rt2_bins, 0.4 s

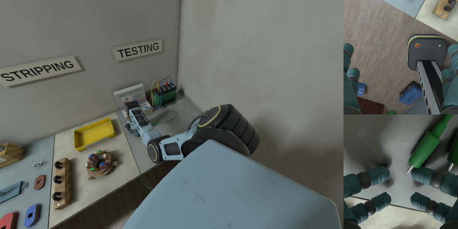R 520 -269 -3, 0 20 -98, -100 4 0, 21, tips 19 -19 109, 19 19 109, -19 19 109, -19 -20 109. L 474 310 291, 0 0 -100, 0 -100 0, 112, tips 19 66 131, 19 -66 131, -19 -66 131, -19 66 131. Base. Head -57 49. Camera 96 -64 663, 36 -55 -76, -84 -55 0

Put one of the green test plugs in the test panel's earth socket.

0 131 125 128 128 128 128 205 128 128 128 128 128 128 128 128 128 128 128 128 128 128 128 128 128 128 0 128 128 128 128 128 128 128 128 128 128 128 128 128 128 128 128 128
